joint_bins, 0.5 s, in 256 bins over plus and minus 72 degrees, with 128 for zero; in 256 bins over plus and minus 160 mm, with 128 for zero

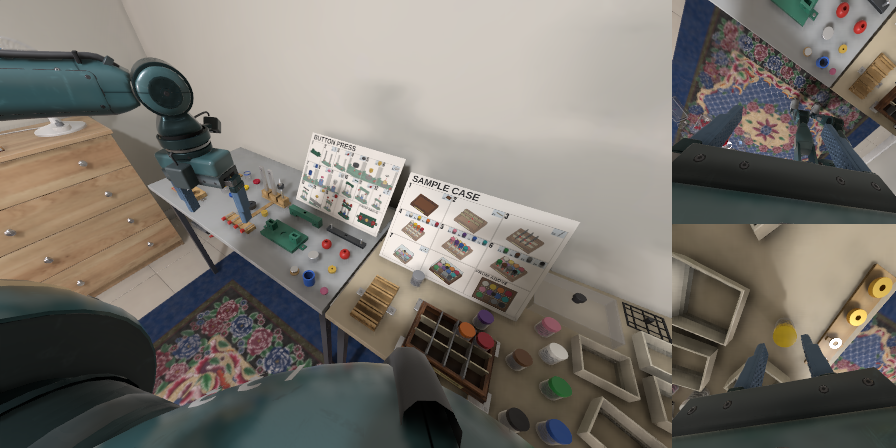R joints 71 96 -110 84 -82 53 -126, 257 -621 855, -1 0 -100, -94 -35 1, 48. L joints -26 114 32 117 111 -83 38, 373 338 1128, 0 0 -100, 0 -100 0, 110. Torso joints 472. Base. Head 16 43. Camera 109 23 1405, 71 20 -68, 28 -96 0

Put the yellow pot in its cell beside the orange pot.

127 127 127 127 129 127 128 110 128 128 128 128 128 128 128 255 128 128 128 128 128 128
